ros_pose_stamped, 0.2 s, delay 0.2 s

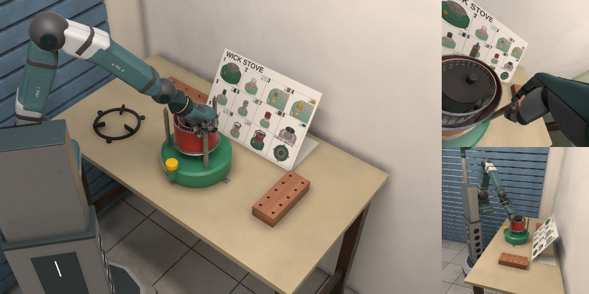R 88 -503 235, 0 -4 -100, 3 -100 4, 9, tips 15 30 125, 15 65 125, 7 43 72. Base. Camera -1178 -327 1427, 70 -13 -70, -18 -98 0
pose: {position: {x: 0.0885, y: -0.5031, z: 0.2346}, orientation: {x: 1.000, y: 0.014, z: 0.000, w: 0.018}}
gripper: {position: 0.0092}
thumb: {thumb_x: 0.0146, thumb_y: 0.0296, thumb_z: 0.1247}
index: {index_x: 0.0154, index_y: 0.0646, index_z: 0.1251}
middle: {middle_x: 0.0067, middle_y: 0.0429, middle_z: 0.0723}
base: {forward: 0.0000, left: 0.0000, turn_left: 0.000}

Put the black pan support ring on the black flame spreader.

pose: {position: {x: 0.0900, y: -0.5031, z: 0.2658}, orientation: {x: 1.000, y: 0.014, z: -0.001, w: 0.018}}
gripper: {position: 0.0089}
thumb: {thumb_x: 0.0155, thumb_y: 0.0297, thumb_z: 0.1247}
index: {index_x: 0.0153, index_y: 0.0637, index_z: 0.1245}
middle: {middle_x: 0.0057, middle_y: 0.0432, middle_z: 0.0738}
base: {forward: -0.0001, left: 0.0000, turn_left: 0.000}
